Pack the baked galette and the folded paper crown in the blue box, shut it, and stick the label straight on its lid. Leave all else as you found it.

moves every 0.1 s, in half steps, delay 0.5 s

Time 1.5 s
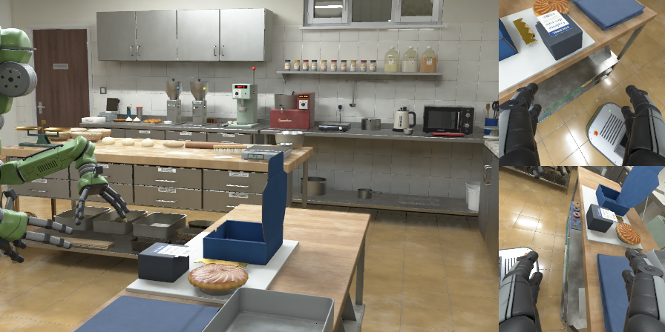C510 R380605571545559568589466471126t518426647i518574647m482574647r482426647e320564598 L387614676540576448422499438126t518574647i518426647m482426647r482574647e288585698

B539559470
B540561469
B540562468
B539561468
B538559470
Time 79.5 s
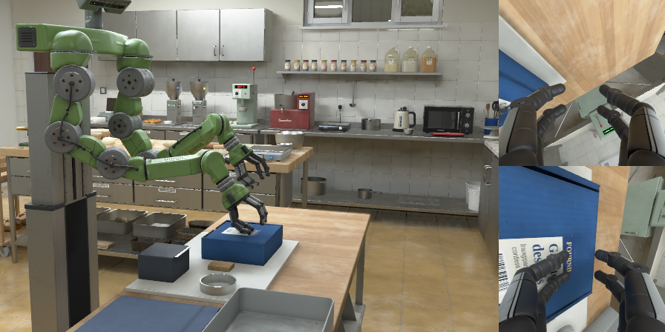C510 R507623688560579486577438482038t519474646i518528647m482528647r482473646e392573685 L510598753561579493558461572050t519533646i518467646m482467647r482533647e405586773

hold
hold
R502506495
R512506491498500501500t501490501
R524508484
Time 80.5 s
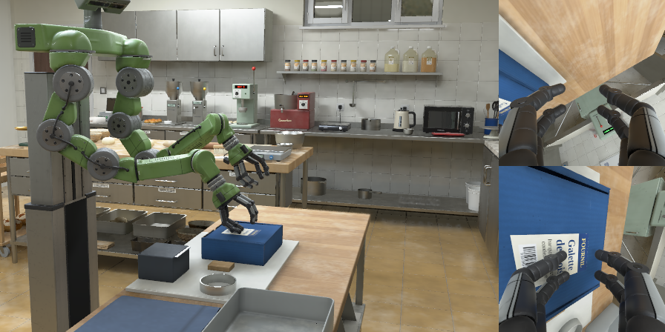C510 R500623690560579486576438482042t519470646i518528647m482528647r482472646e386574685 L509598754561579493558461572050t519533646i518467646m482467647r482533647e405586773

R483510479 L497498499
R461508489
R447508502
R442508510
R439506515t500491502
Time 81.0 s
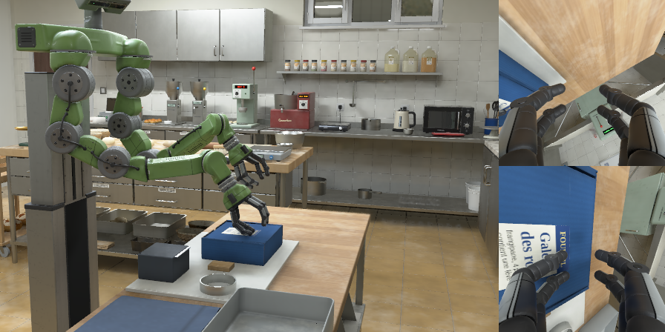C510 R509623683559579484577439482040t519472646i518528647m482528647r482472646e395572684 L509598754561579493558461572050t519533646i518467646m482467647r482533647e406586773

R440506517
R442506516
R446508515
R458508512
R469506508
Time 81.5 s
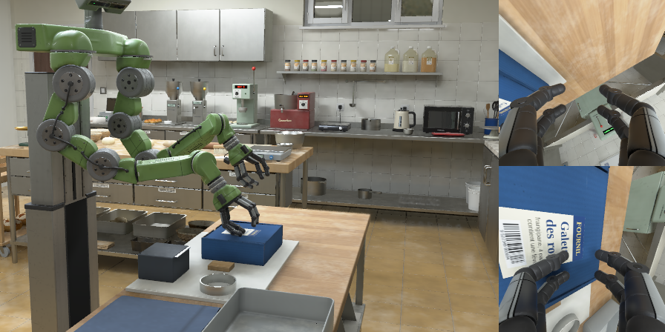C510 R499623683560579484577438482038t518473647i518528647m482528647r482472646e386574683 L509598753561579493558461572050t519533646i518467646m482467647r482533647e405586773

R482506503t500492501
hold
hold
hold
R494498500t500487500i500506500m500505500r500495500
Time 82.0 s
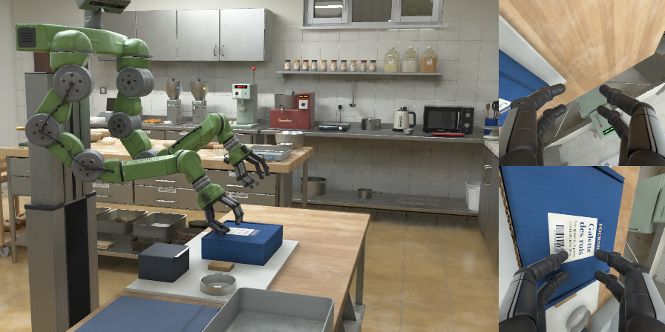C510 R487623687560579484577438482039t518472647i518528647m482528647r482472646e374575682 L509598753561579493558461572050t519533646i518467646m482467647r482533647e406586773

R487490501t500480500i500510500m500510500r500490500
R478476498498500501500t500480499
R467464494t500485499i500506500
R454448486t500494499m500503500
R440438479t500507501
R430434470t500510501
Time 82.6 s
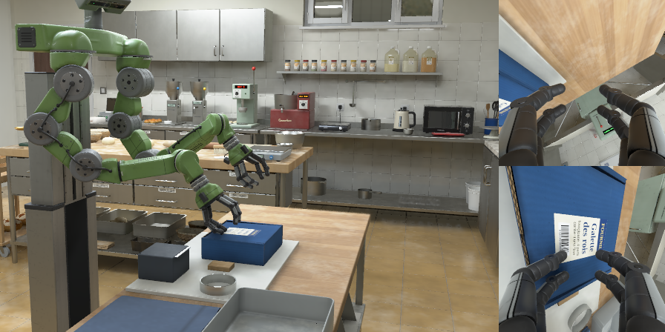C510 R485623688559579484577438483046t518468646i518530647m482530647r482470647e373575682 L509598753561579493558461572050t519533646i518467646m482467647r482533647e405586773

R425434467t500509501
R430442470
R440450472t500502500
R456464481
R471476488
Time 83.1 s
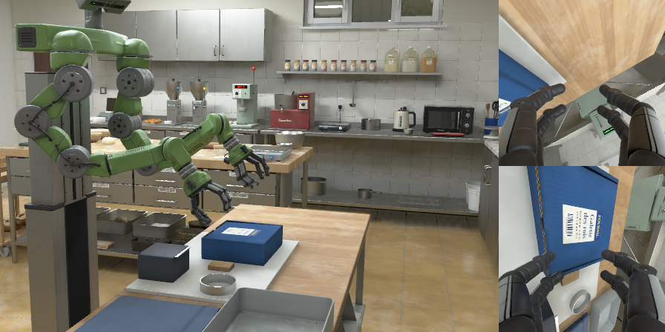C510 R474611685559579483577438483067t518455646i518538647m482538647r482462646e364572680 L509598753561579493558461572050t519533646i518467646m482467647r482533647e405586773

R486488493
hold
hold
R498500501
hold
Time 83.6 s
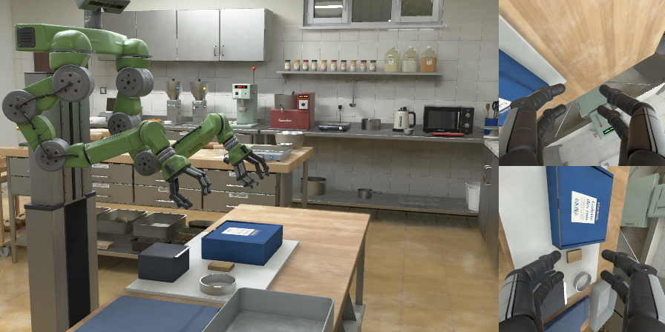C510 R459598678559579483577438483060t518462647i518538647m482538647r482462646e348566678 L509598753561579493558461572050t519533646i518467646m482467647r482533647e406586773

hold
R496500501
hold
R496500500
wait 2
R498498501
hold
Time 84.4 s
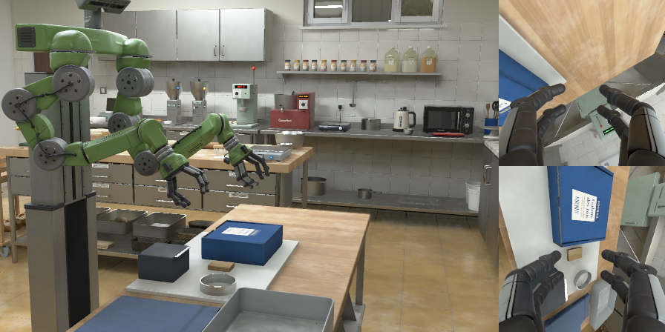C510 R459598678559579483577439483060t518462647i518538647m482538647r482462646e347565678 L509598753561579493558461572050t519533646i518467646m482467647r482533647e406586773

hold
hold
hold
hold
hold
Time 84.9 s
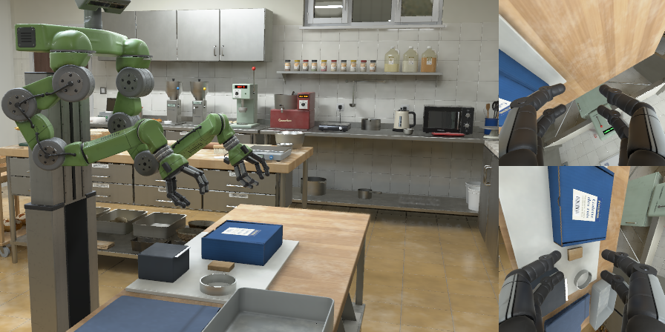C510 R458598677559579483577439483060t518462647i518538647m482538647r482462646e347565678 L509598753561579493558461572050t519533646i518467646m482467647r482533647e406586773

hold
hold
hold
hold
hold
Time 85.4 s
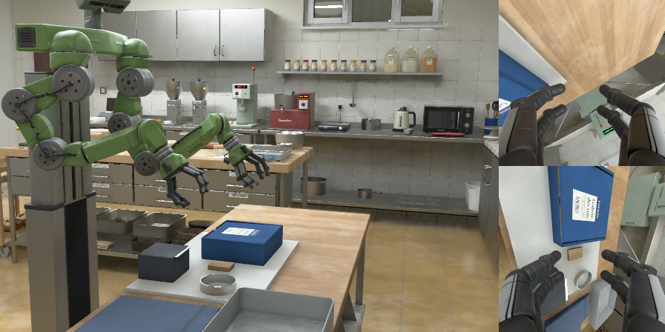C510 R458598678559579483577439483060t518462647i518538647m482538647r482462646e347565678 L509598753561579493558461572050t519533646i518467646m482467647r482533647e406586773

done
